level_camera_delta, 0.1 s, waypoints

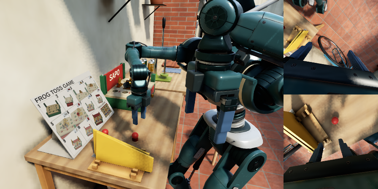R -6 406 660, 1 100 1, 57 -1 82, 48. L 137 209 334, 0 100 -1, 24 -1 -97, 110. Base. Camera 563, 0 40 91, 100 -1 0

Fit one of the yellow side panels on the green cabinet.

R534531392499473500500 L500501500501500500500 B500501500
